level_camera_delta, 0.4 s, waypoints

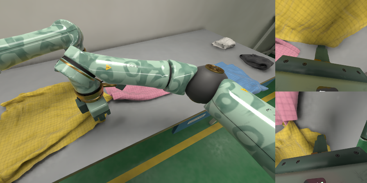R -128 357 200, -2 100 -2, 56 0 -83, 0. L -228 356 390, -2 100 5, -81 -5 59, 0. Base. Head 0 48. Camera 516, 0 74 67, 100 0 0

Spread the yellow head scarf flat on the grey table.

R500504500 L500503500 B500500500
